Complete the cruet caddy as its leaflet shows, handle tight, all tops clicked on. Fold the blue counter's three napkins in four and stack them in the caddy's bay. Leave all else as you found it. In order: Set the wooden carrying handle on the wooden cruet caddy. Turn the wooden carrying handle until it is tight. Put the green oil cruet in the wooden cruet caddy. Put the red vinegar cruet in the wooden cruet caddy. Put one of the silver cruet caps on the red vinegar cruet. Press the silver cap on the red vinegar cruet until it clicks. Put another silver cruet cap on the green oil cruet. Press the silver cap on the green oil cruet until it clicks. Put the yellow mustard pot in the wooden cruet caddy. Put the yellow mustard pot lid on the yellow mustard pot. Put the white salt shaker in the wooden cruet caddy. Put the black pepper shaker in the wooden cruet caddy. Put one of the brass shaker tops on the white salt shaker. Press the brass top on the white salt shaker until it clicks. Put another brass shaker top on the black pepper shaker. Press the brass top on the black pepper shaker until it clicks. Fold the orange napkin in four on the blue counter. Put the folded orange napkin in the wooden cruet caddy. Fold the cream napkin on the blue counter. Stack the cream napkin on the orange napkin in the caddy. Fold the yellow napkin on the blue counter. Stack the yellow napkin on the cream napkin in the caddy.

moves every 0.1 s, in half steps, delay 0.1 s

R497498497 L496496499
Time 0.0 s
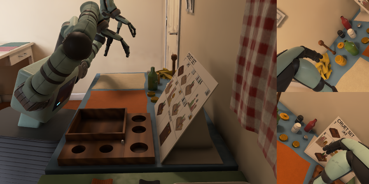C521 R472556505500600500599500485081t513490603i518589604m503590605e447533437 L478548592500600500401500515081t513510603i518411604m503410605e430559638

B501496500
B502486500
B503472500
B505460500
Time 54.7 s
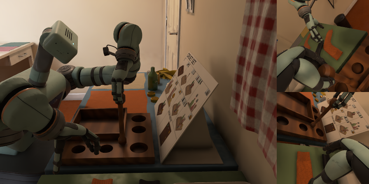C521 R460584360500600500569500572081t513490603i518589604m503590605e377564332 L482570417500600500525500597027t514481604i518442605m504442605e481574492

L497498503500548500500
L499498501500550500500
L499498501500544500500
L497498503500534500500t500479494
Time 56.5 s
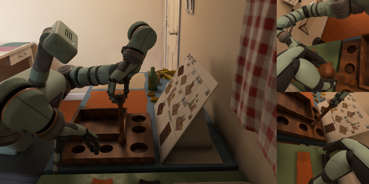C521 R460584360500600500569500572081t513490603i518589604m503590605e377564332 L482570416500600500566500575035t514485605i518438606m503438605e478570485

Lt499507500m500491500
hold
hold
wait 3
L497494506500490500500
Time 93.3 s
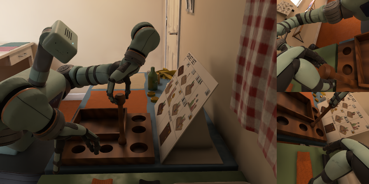C521 R460584360500600500569500572081t513490603i518589604m503590605e377564332 L482570417500600500576500565037t512486604i517436606m503437605e476569482

hold
hold
hold
hold
Lm501500500
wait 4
L497496503500490500500e500514494
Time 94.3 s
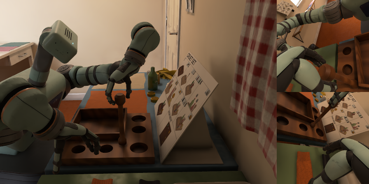C521 R460584360500600500569500572081t513490603i518589604m503590605e377564332 L482570417500600500576500565048t513491604i517430606m504430605e476569482

L497494503500480500500e504516504
L497496503500472500500
L497496503499464499500
L497498503499450499500
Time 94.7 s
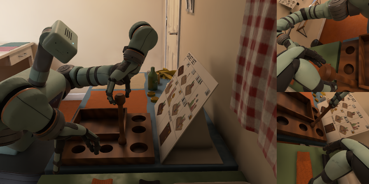C521 R460584360500600500569500572081t513490603i518589604m503590605e377564332 L482570417500600500564500577048t513491604i517430606m504430605e478572485

L499496504500436500500
L499496504499430501500
L497496503499430501500
L497498503500430500500e509494525
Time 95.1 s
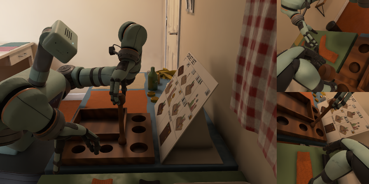C521 R460584360500600500569500572081t513490603i518589604m503590605e377564332 L482570417500600500520500598048t513491604i517430606m504430605e482574493

L497496503500430500500
L499496501500430500500
L499496501500428500500
L497496503500428500500e492456509
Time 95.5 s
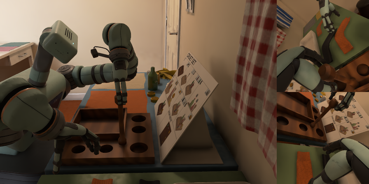C521 R460584360500600500569500572081t513490603i518589604m503590605e377564332 L482570417500600501466500594048t513491604i517430606m504430605e482567499

L497496503499430501500
L497498503499430499500
L497496503499428499500
L497494503500428500500
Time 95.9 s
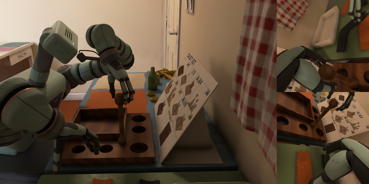C521 R460584360500600500569500572081t513490603i518589604m503590605e377564332 L482570417500600500422500562048t513491604i517430606m504430605e477553499

L497496503500428500500
L499496501500428500500e453444465
L499496501500428500500
L497496503499430499500
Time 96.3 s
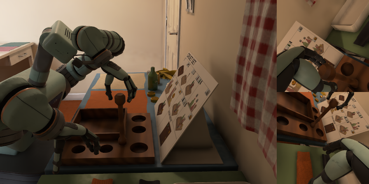C521 R460584360500600500569500572081t513490603i518589604m503590605e377564332 L482570417500600501401500512048t513491604i517430606m504430605e466538492

L497496503499432499500
L497496503500444500500
L499496501500460500500e471498464
L499498501499480499500
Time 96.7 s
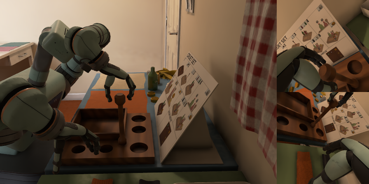C521 R460584360500600500569500572081t513490603i518589604m503590605e377564332 L482570417500600500406500465048t513491604i517430606m504430605e455532483

hold
L497496503500500500500
hold
hold
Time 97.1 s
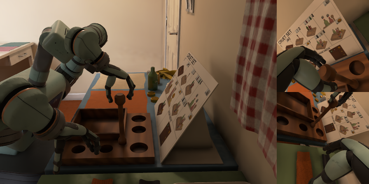C521 R460584360500600500569500572081t513490603i518589604m503590605e377564332 L482570417500600500408500460048t513491604i517430606m504430605e454532482

Lt500497500i500502499m500503500
Lt500494500i500504499m500505500
Li500505500
Lt500495500i500505500m500505500
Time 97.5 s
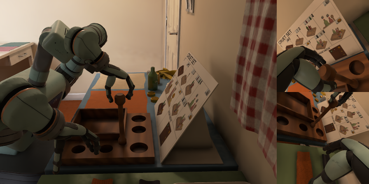C521 R460584360500600500569500572081t513490603i518589604m503590605e377564332 L482570417500600500408500460040t513487604i517434605m504434605e454532482

Lt500496500i500504500m500505500
Lt500496500i500505500m500505500
Li500504500m500505500
Lt500496500i500504500m500505500
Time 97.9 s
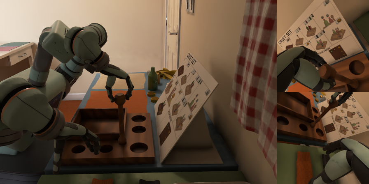C521 R460584360500600500569500572081t513490603i518589604m503590605e377564332 L482570417500600500408500460031t513483604i517439605m504440605e454532482

Lt500501500i500499500m500502500
Lt500493499i500504499
Lt501485496i500509498m500504498
L497498503t502478494i500514497m500506498
Lm500507497
Li499514497m500508498
Lt501483496i499512497m500507498
Lt500486497i499509498m500505499
hold
L497498503500502500500
L497500503500508500500
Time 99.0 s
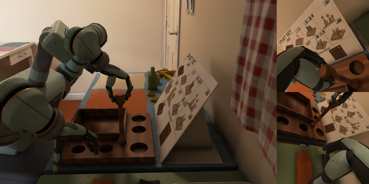C521 R460584360500600500569500572081t513490603i518589604m503590605e377564332 L482570417500600500408500460028t513481604i517441605m503442605e454532482

L497500503500516500500
L497500503500524500500t501483496i500511497m500506498
L499500504500532500500t501481495i500513497
L497500503500546500500t501479494i500514496m501507498e551536531
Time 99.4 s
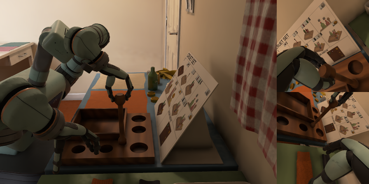C521 R460584360500600500569500572081t513490603i518589604m503590605e377564332 L482570417500600500403500474027t513481604i518441605m503442605e459534486

L499500501500560500500
L500500503499566501500
L497500503499566501500
L497500503500566500500e553574521
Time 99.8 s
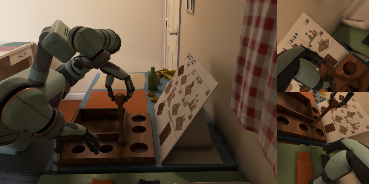C521 R460584360500600500569500572081t513490603i518589604m503590605e377564332 L482570417500600500402500518027t513481604i518441605m504442605e471544495

L499500501500566500500
L499500501500566500500
L497500503500566500500
L497500503500566500500
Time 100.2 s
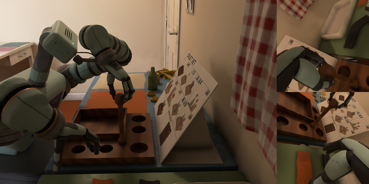C521 R460584360500600500569500572081t513490603i518589604m503590605e377564332 L482570417500600500422500563027t513481604i518441605m504442605e479559498

L496500501500568500500e518572493
L496500501500568500500
L497500503500566500500
L497500503500566500500
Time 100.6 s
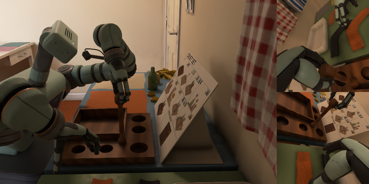C521 R460584360500600500569500572081t513490603i518589604m503590605e377564332 L482570417500600500463500593027t513481604i518441605m504442605e482572496

L497500503500566500500e498538476
L497500503501566501500
L497500503501568501500
L497500503500568500500
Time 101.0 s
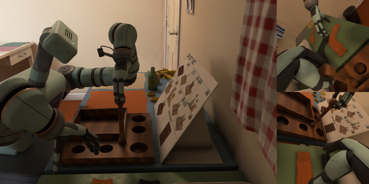C521 R460584360500600500569500572081t513490603i518589604m503590605e377564332 L482570417500600500512500599027t512481604i518441605m504442605e481576491

L497500503500566500500
L497500503500566500500
L497500503500564500500
L496498501500554500500
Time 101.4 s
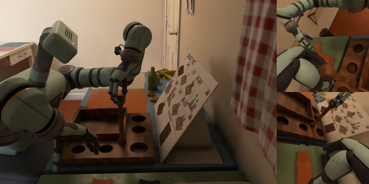C521 R460584360500600500569500572081t513490603i518589604m503590605e377564332 L482570417500600500558500581027t512481604i518441605m504442605e478572485

L497498503499538499500t503480494e486472483
L497500503499520499500
hold
hold
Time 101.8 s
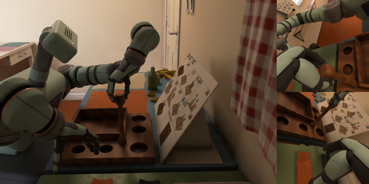C521 R460584360500600499569500572081t513490603i518589604m503590605e377564332 L482570417500600499576500565027t513481604i518441605m504442605e476568483

hold
Lt501489498i499507499m500504499
Lt499500500i500501500m500501500
Lt500501500i500499500m500499500
Lt500501500i500498500m500498500
Lt500501500i500498500m500497500
Lt500502500i500497500m500497500
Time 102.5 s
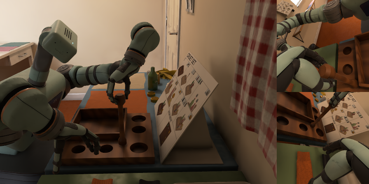C521 R460584360500600500569500572081t513490603i518589604m503590605e377564332 L482571417500600500576500565032t513483604i518439605m504440605e476569483

Lt500508500i500492500m500491500
hold
hold
hold
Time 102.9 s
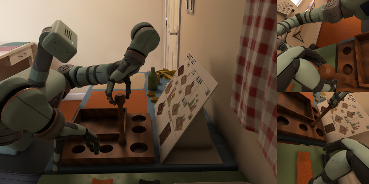C521 R460584360500600500569500572081t513490603i518589604m503590605e377564332 L482571417500600500576500565047t513491605i518431605m504431606e476569483

hold
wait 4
Le497506489
Le496510484
L497496503500494500500
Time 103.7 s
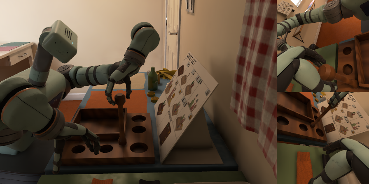C521 R460584360500600500569500572081t513490603i518589604m503590605e377564332 L482571417500600500576500565048t513491604i518431605m504431606e476570482

L497494503500484500500
L497494506500474500500
L499496504500468500500
L499498501500454500500
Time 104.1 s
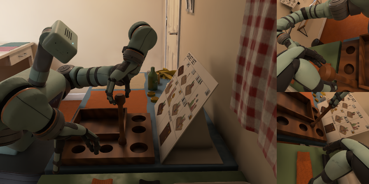C521 R460584360500600500569500572081t513490603i518589604m503590605e377564332 L482570417500600500563500578048t513491604i518431605m504431606e478573485

L497498503500438500500
L499498504500432500500
L497496503500430500500
L497496503500430500500
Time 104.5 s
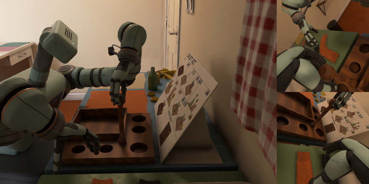C521 R460584360500600500569500572081t513490603i518589604m503590605e377564332 L482570417500600501517499599048t513491604i518431605m504431606e481575492

L497496503499430501500
L497498503497428500500
L497498503500428500500
L497496503500430500500e493458510
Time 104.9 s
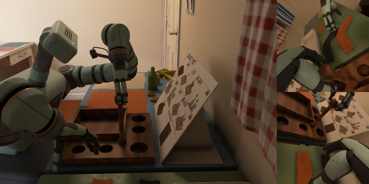C521 R460584360500600500569500572081t513490603i518589604m503590605e377564332 L482571417500600500463500593048t513491604i518431605m504431606e482568499

L499496501500430500500
L499496501500428500500
L497496503500428500500
L497494503499428499500
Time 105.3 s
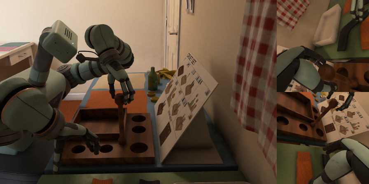C521 R460584360500600500569500572081t513490603i518589604m503590605e377564332 L482571417500600501420500560048t513491604i518431605m504431606e477554499

L497496503497430500500e462438476
L497496503499430501500
L499496501500428500500
L499496501501428499500
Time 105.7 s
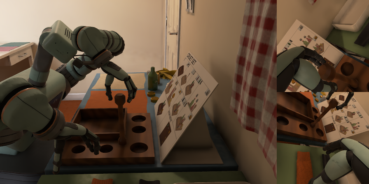C521 R460584360500600500569500572081t513490603i518589604m503590605e377564332 L482571417499600500400499509048t513491604i518431605m504431606e467539493

L497496503500430500500e441462448
L497496503499440499500
L497496503499454499500e466492461
L497496503499474499500
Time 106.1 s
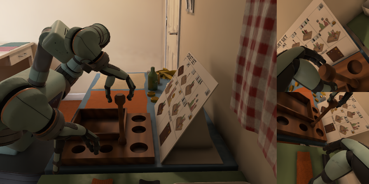C521 R460584360500600500569500572081t513490603i518589604m503590605e377564332 L482570417500600500407500464048t513491604i518431605m504431606e455532483

hold
hold
L497496503500500500500t500498500i500501500m500501500
Lt500494500i500505500m500505500
L499498501
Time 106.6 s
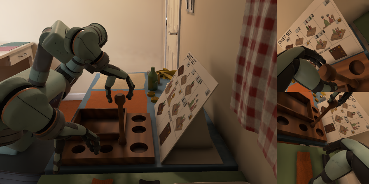C521 R460584360500600500569500572081t513490603i518589604m503590605e377564332 L482570417500600500408500460047t513491604i518431605m504431606e454532482

Lt500495500i500505500m500506500
Lt500496500i500505500m500506500
Lt500496500i500505500m500506500
Lt500496500i500505500m500506500
